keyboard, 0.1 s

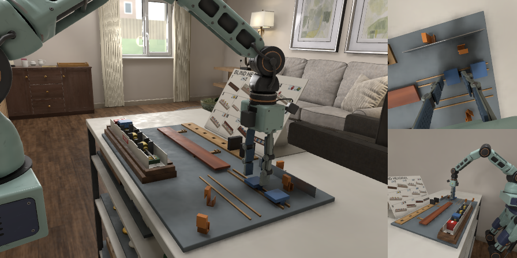R 169 314 680, 1 100 0, 47 0 -88, 52. Base. Camera 371, 1 28 96, 100 -2 0

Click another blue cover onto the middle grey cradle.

> a1 f4 s1
